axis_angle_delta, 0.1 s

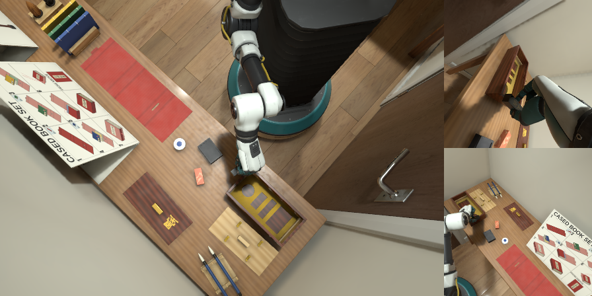R 473 -333 105, 21 -42 -88, 90 44 1, 7, tips 15 30 124, 16 60 126, 7 44 65, -10 41 57, -22 41 52. Base. Camera 560 -407 1084, -16 2 -99, 16 99 0

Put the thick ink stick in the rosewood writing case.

position: 4.5 2.1 1.0; rotation: 0.02 0.01 1.00 3.0; gripper: 0.0; thumb: 0.2 1.7 -0.5; index: 0.2 -1.6 -0.6; middle: 0.0 0.0 -0.2; ring: 0.0 0.0 -0.1; little: 0.0 0.0 -0.1
base: 0.0 0.0 0.0
